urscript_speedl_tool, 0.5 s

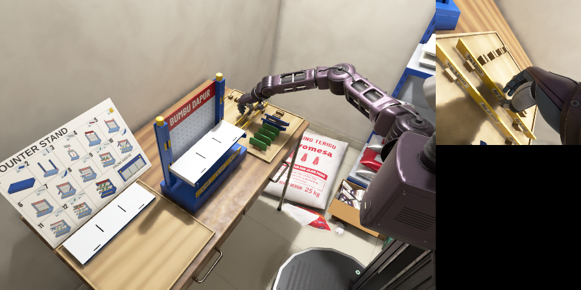R 128 824 1003, 9 99 12, -89 3 45, 14, tips 12 26 105, 17 52 105, 3 53 105, -11 53 102, -23 55 92. Base. Camera 873, 0 72 70, 100 0 0

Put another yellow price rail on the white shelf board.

speedl(in_tool([0.003, 0.000, 0.020, 0.00, 0.00, 0.00]), a=5)
rq_move(207)
set_thumb([0.000, 0.000, 0.000])
set_index([0.000, 0.000, 0.000])
set_middle([0.000, 0.000, 0.000])
set_ring([0.000, 0.000, 0.000])
set_little([0.000, 0.000, 0.000])
set_base([0.000, 0.000, 0.000])
